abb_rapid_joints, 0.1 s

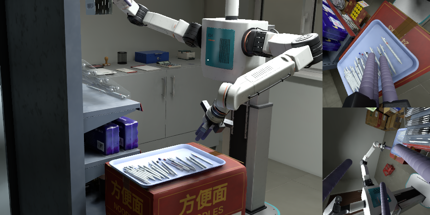R joints 126 69 86 92 131 85 -45, 567 -226 1418, 17 91 -37, 85 -33 -41, 116. L joints 103 66 55 83 118 79 -151, 596 362 908, -5 -63 -78, -82 47 -33, 15. Torso joints 762. Camera 1714 1501 1436, -61 -75 -25, -78 63 2
T_ROB_R: MoveAbsJ [125.7,68.5,86.5,92.0,131.5,85.1,-45.4], vmax, fine, tool0;
T_ROB_R: g_MoveTo 116.0;
T_ROB_L: MoveAbsJ [102.9,66.2,55.3,83.2,118.3,79.4,-151.3], vmax, fine, tool0;
T_ROB_L: g_MoveTo 15.2;
Set_torso [761.9];

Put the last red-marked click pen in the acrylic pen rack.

T_ROB_L: MoveAbsJ [100.1,66.4,54.9,79.9,119.6,80.6,-156.5], vmax, fine, tool0;
